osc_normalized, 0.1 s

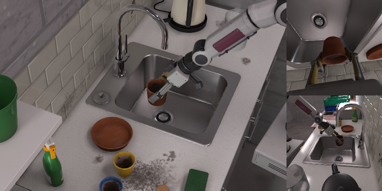R 572 211 946, 54 21 -82, -36 93 0, 80. Camera -102 1331 2241, 38 -59 -71, -83 -56 2

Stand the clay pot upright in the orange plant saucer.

[0.000, 0.113, 0.074, -0.002, 0.000, 0.038, 0.00]
